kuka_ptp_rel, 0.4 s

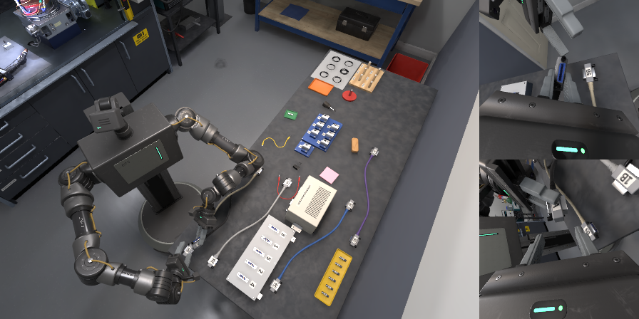R joints 95 15 -108 63 -67 70 -101, 517 -58 136, -60 60 -52, 61 -7 -79, 60. L joints 57 29 -54 124 -61 -36 -126, 516 13 126, 47 -69 -55, -82 -11 -56, 18. Torso joints 680. Base. Camera 896 -25 1332, -43 30 -85, 61 79 -2

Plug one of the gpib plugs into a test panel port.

R: PTP_REL {A1 3.99, A2 8.88, A3 0.29, A4 10.69, A5 3.38, A6 -7.98, A7 -8.32}
L: PTP_REL {A1 0.47, A2 -1.83, A3 -0.52, A4 -2.50, A5 -0.85, A6 -9.35, A7 12.53}
L: GRIP(0.0)
